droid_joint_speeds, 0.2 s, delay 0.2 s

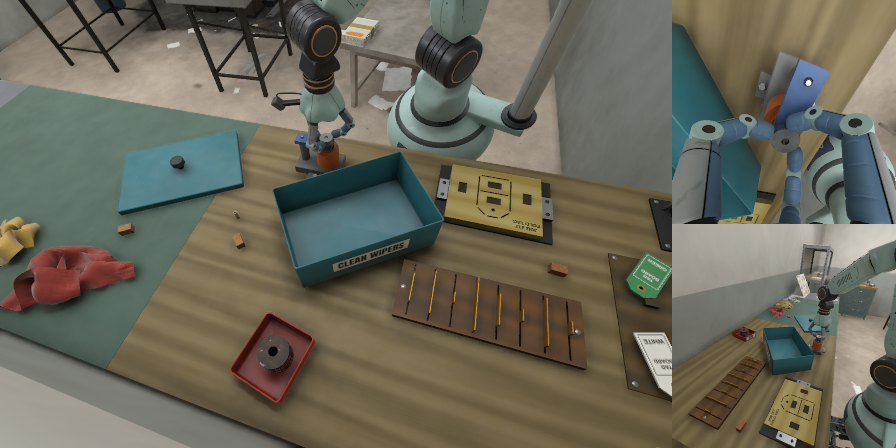R joints 23 -4 123 4 52 149, 305 -135 91, -2 -2 -100, -99 -11 2, 28, tips 0 -20 132, 22 -1 131, -11 21 131. Torso joints 167. Base. Camera 747 232 619, -42 -35 -84, -56 83 -6

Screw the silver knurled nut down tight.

[0.00, 0.00, 0.00, 0.00, 0.00, 0.00, 0.71, 0.000, 0.005, 0.001, -0.017, 0.018, 0.001, -0.008, -0.026, 0.000, 0.000, 0.000, 0.000, 0.00]
